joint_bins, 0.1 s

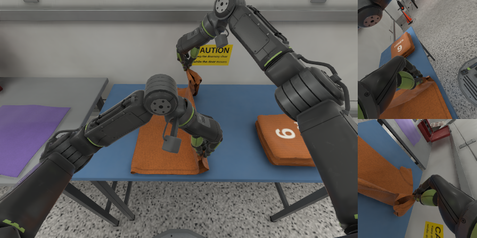R joints 89 10 -59 45 89 -78 -58, 650 -32 967, 25 -2 -97, 9 100 0, 0, tips 14 48 124, 21 54 127, 4 45 123, -12 47 121, -28 49 109. L joints 60 14 -55 115 71 -87 -1, 344 -70 873, 0 0 -100, -5 100 0, 0, tips 16 -40 125, 22 -52 126, 2 -47 124, -13 -47 122, -27 -49 110. Torso joints 301. Base. Head 0 47. Camera 103 -1 1269, 68 0 -73, 0 -100 0

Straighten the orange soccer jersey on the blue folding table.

127 125 127 130 125 132 133 0 128 128 128 128 128 128 128 128 128 128 128 128 128 128 128 127 131 129 130 129 128 127 1 128 128 128 128 128 128 128 128 128 128 128 128 128 128 128 128 128 128 128 128 128
